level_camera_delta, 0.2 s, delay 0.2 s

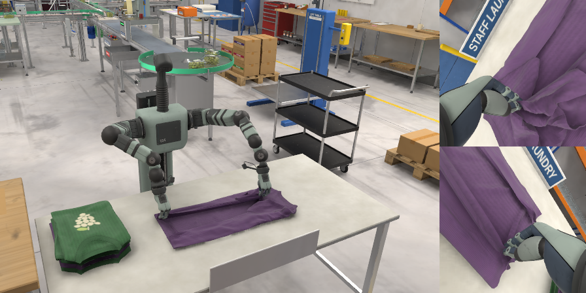R -233 1091 1529, -13 97 21, 48 24 -84, 0, tips 12 35 105, 18 44 106, 4 43 105, -11 38 102. L 231 1065 1684, -8 97 23, -34 -25 91, 0, tips 10 -34 104, 18 -39 104, 3 -41 106, -11 -38 102. Base. Camera 1925, 1 43 90, 100 -2 0

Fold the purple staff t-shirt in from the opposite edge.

R500500499t505531483i498480490m500491495r500500500 L502500498500500500500t507469483i497517490m502511494r500499500 B500500500
